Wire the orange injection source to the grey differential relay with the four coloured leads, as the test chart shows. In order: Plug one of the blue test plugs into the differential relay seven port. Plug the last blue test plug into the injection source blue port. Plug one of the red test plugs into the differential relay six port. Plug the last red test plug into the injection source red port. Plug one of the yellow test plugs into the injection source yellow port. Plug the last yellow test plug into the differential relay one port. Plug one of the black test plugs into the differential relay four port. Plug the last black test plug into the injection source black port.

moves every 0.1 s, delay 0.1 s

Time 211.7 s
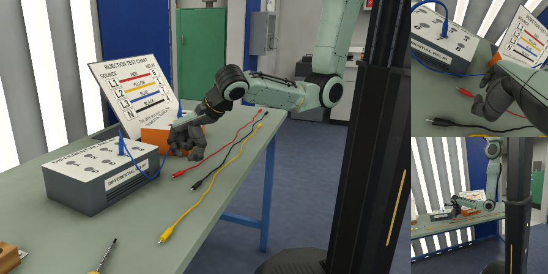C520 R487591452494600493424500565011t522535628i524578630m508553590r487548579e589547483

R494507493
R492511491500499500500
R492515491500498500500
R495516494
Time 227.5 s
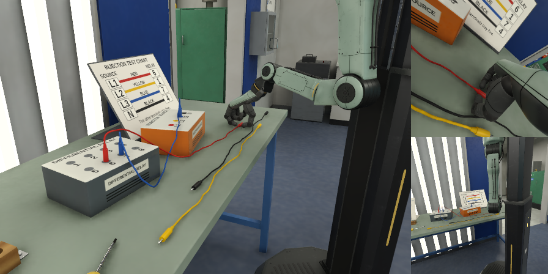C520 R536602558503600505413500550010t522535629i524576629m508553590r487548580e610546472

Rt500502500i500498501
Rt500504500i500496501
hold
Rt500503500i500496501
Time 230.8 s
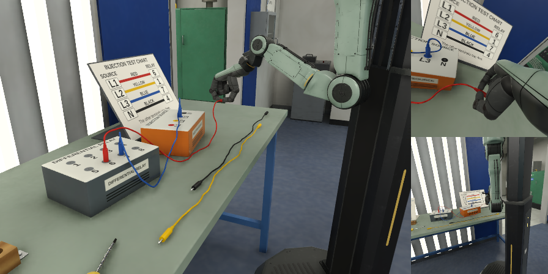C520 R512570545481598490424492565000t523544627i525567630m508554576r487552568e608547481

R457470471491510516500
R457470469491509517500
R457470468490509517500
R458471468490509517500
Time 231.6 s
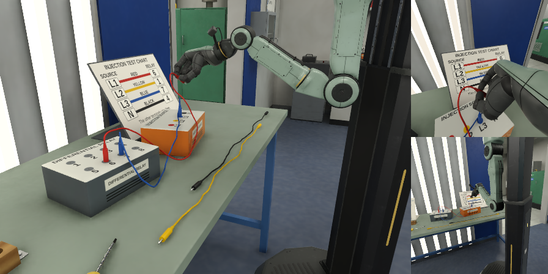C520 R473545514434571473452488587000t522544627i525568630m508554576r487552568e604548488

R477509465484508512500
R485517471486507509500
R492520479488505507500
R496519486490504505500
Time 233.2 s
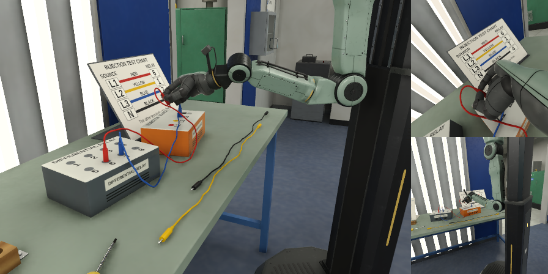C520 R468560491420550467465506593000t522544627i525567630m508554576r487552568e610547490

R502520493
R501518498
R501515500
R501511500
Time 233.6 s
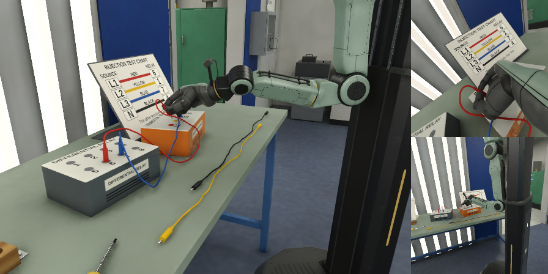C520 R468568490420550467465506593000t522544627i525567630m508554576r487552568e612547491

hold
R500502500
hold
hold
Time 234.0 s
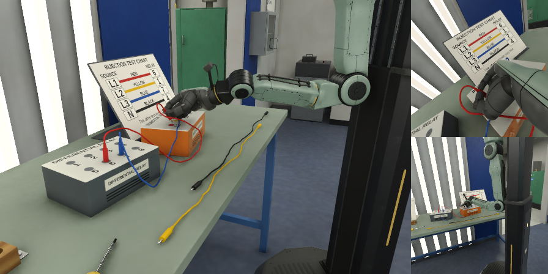C520 R468569490420550467465506593000t522544627i525567630m508554576r487552568e612547491

R500499500
hold
hold
hold
R497504500501499501500t503518492i505479484
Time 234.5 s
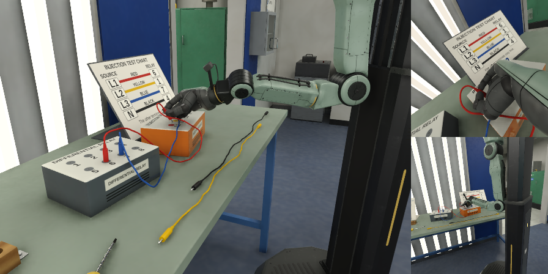C520 R468569490420550467465506593000t522544627i525567630m508554576r487552568e612547491

R495508500503498501500
R496508500
R498505501
R500503501500500501500t503521488i504480487
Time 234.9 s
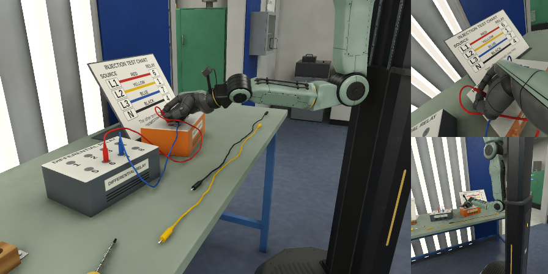C520 R467572490420550467463503593000t522544628i525567630m508554576r487552568e611547491

R501503501
R502504501
R503504502
R505503503
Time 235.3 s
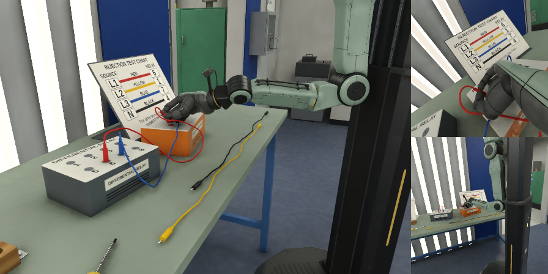C520 R467572490420550466463503593000t522544627i525567630m508554576r486552568e612547491

R507503503
R508503504500500499500
R508503505501500497500
R508503505501501495500
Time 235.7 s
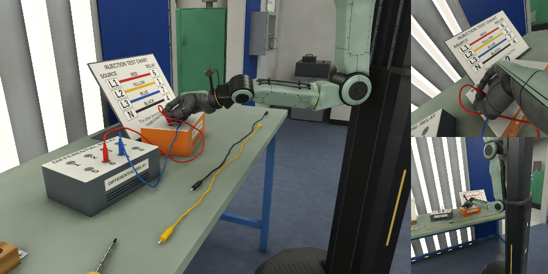C520 R469572490421551466462502593000t523544628i525568631m508554576r487552568e613547491

R509503504502501493500
R510503504504500490500t502522487i504478486
R510503504505500487500
R507504502504500489500
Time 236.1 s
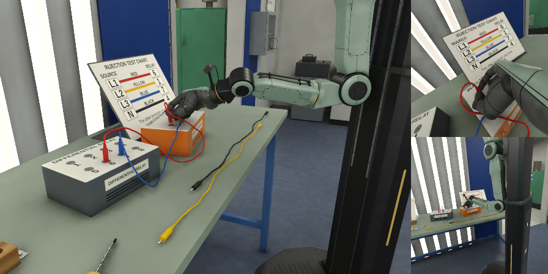C520 R472572492428562470463503593000t524543628i525568632m508554576r487552568e612547491

R504505500503500492500
R502505500
hold
hold
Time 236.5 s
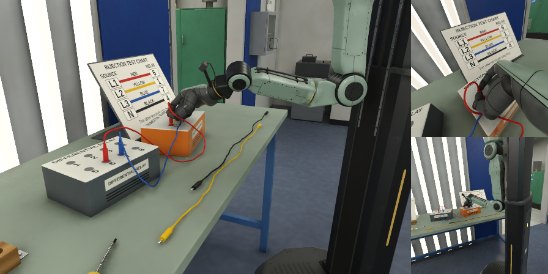C520 R472573492432567471463502593000t523543628i524569632m508554576r487552568e610547490

R502505500
R502507500
R502509499
R502510499
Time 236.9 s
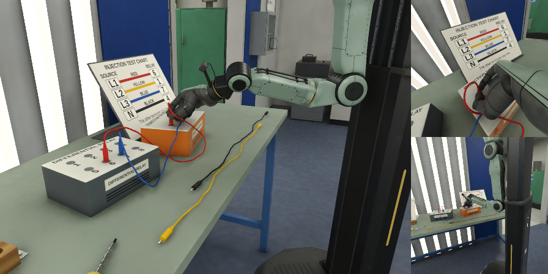C520 R472573492431567471463502593000t523543628i524569632m508554576r487552568e610547490

R502512499500500498500
R502514499
R502512499
R502512500
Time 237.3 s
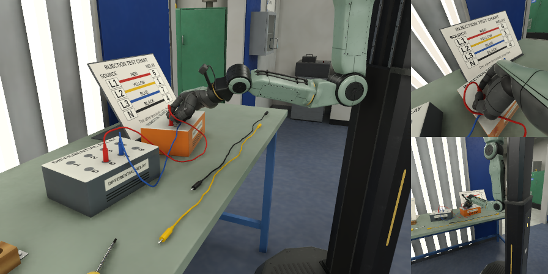C520 R472574492431567471463502593000t523543628i524569632m508554576r487552568e610547490

R502513500
hold
R502514500
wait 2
R502509500
R502504500
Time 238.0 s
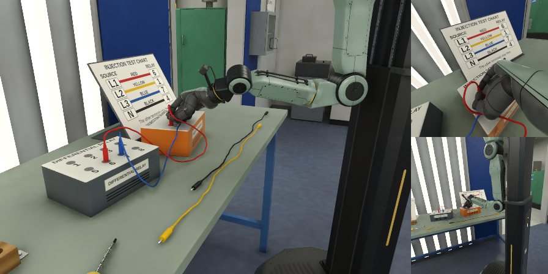C520 R472575492431567471463502593000t524543628i525569632m508554576r487552568e610547490

R502500499
R502497499
R502496500
R502496500i505477484
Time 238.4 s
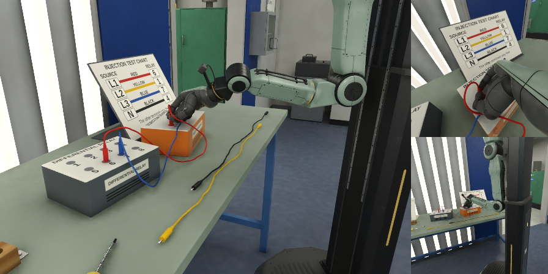C520 R472574492433568471463503593000t522544628i524569632m508554576r487552568e610548490

Rt503516491i504483488m500500503r500499502
Rt501503498i501497495m500498508r500499506
R502498500t501493501i499507498m500499509r500497511
Rt501491502i499509498m499500507r500497508
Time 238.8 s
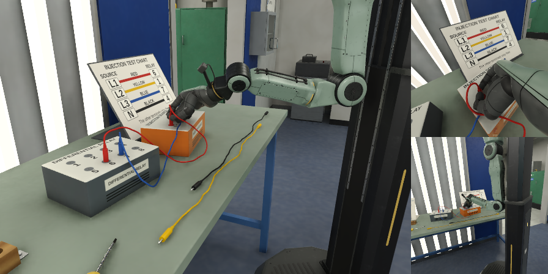C520 R472574491433568471463503593000t522543628i524570631m508552581r487550572e610547490

R501499500t501491502i499509500m500500503r500499506
Rt500496500i500503500m500500503r500500502
Rt500500499m500500503
Rm500500503
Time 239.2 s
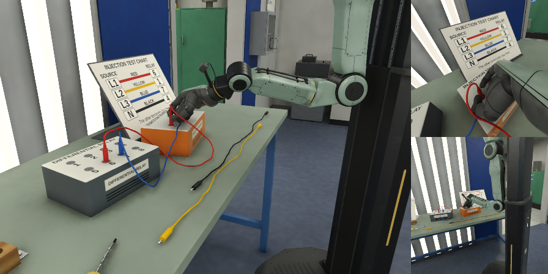C520 R472574491433568471463503593011t523535629i523578630m508552587r487548580e610547490

hold
hold
R508493503
R516484506
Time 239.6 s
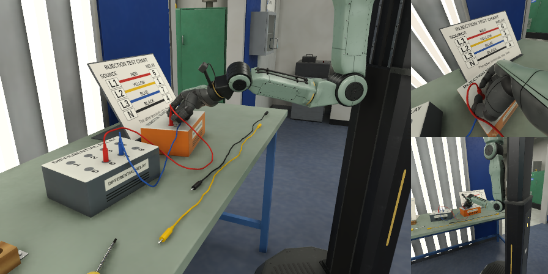C520 R473573492433568471463503593010t522536629i524578630m508552589r487548580e611547491

R520472507502500499500
R519464503504499497500
R513460485507496496500
R506462466509491494500
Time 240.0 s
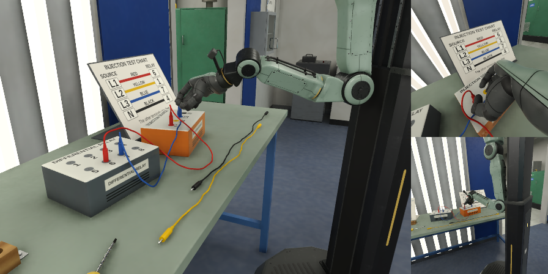C520 R481560493435571474462500593010t522536629i524578630m508552589r487548580e614547491

R499479450509488491500
R495498439508486490500
R494510436507485490500
R494516436506486489500
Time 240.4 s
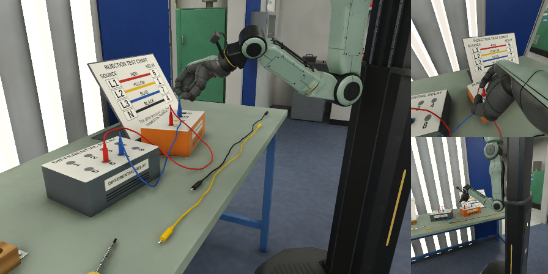C520 R482554470449582474446493584010t522536629i524578630m508552589r487548580e601548490

R495518436506487489500
R496519437506487490500
R496519437506487491500
R497518436507487491500
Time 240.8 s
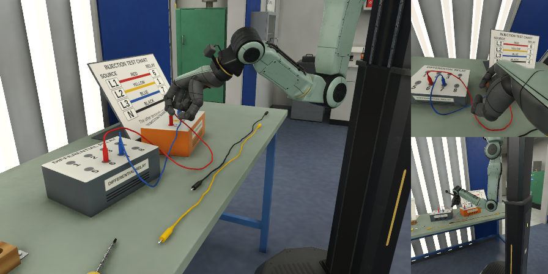C520 R481562443467591475430494571010t522536629i524578630m508552589r487548580e588547481

R499518436507487491500
R500518436507487491500
R500518436507487492500
R501519437507488493500
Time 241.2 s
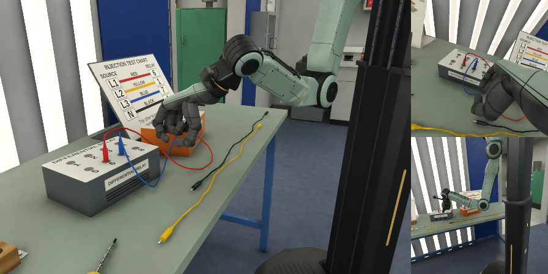C520 R482571415483597482418496556010t522536629i524578630m508552589r487548580e577543467

R503521440507489493500
R505523447506489494500
R504526460504492496500
R503527474503495497500
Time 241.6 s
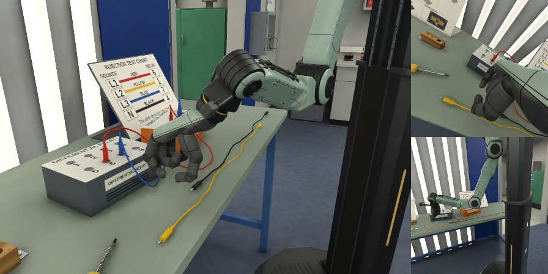C520 R484581391495599491409499542010t522536629i524578630m508552589r487548580e570537452

R502524487501497499500
R501520496
R500512501
hold
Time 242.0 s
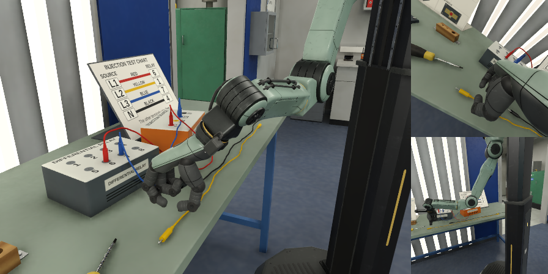C520 R485591386497600493408500539010t522536629i524578630m508552589r487548580e569536451

R500500500
hold
hold
R498503496
R496507492
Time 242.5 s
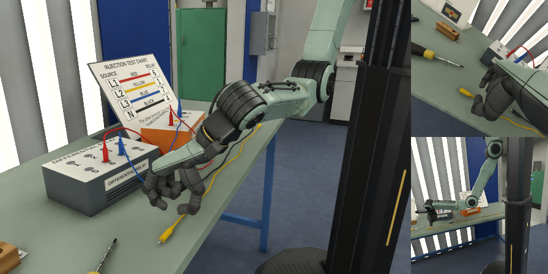C520 R485591386496600492408500539010t522536629i524578630m508552589r487548580e569535450

R495511489
R495515489500499500500
R497517493
R499516498
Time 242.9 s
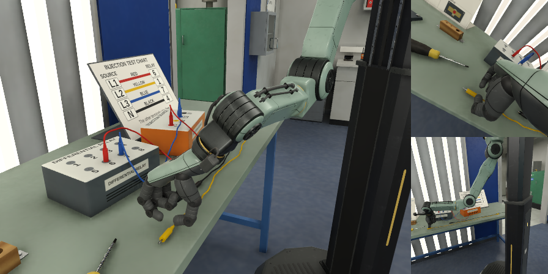C520 R483597381497600493408500539010t522536629i524578630m508552589r487548580e566532446

R500513500
R500510500
R500505500
Rt500499500
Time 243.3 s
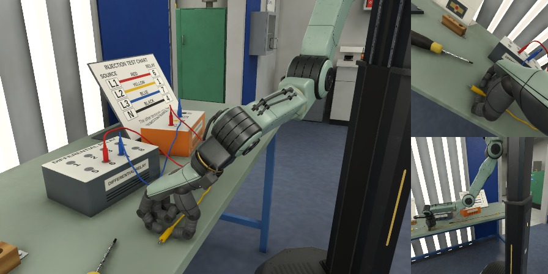C520 R482602381496600492408500538010t522536628i524577630m508552589r487548580e566532445

Rt500502499i500497499m500500499r500500499
Rt501508497i501492497m500500497r500500497
Rt502516493i503485493m500500496r500500496
Rt502520491i503482491m500500496
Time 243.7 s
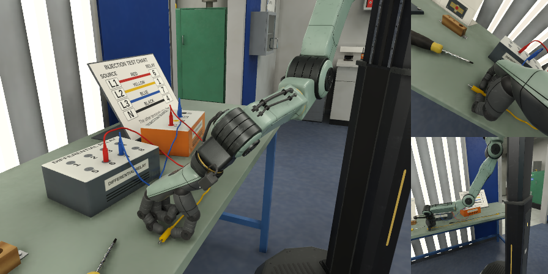C520 R482602381496600492408500538000t523543625i525570627m508552587r487549577e566532445

R500501500t502516493m500500496r500500497
Ri503485493m500500496r500500497
Rt502516493i503484492m500500496r500500497
Rt502516492i504482491m500500496r500501497
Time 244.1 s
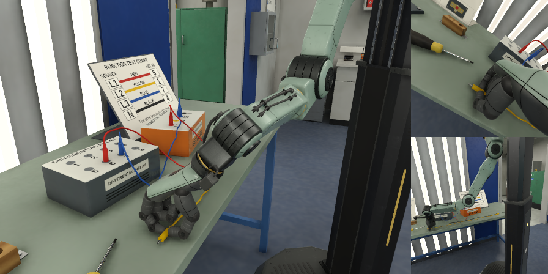C520 R482602381496600492408499538000t523546626i525570628m508552581r487549573e566532445

Rt502517492i503481490m500500496r500501497
hold
Rt503518491m500501497r500501497
R500503501500500499500
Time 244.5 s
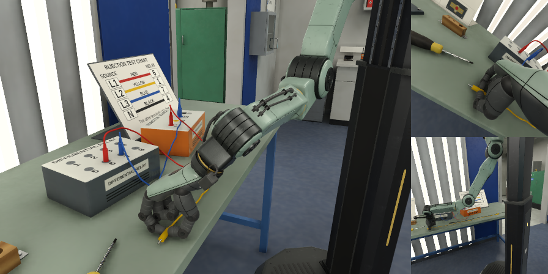C520 R482602381496600492408499539000t523546626i526569629m508553577r487550570e566532445

hold
Rm500501499r500502499
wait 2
R500492500
R500480500
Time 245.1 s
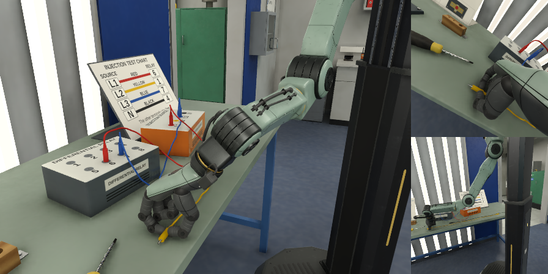C520 R482602381497600492408500539000t523546627i526569629m508554575r487552567e566532446

R499469505502500500500
R500465515505500500500
R500465529509501499500i503481488
R499469542513502497500
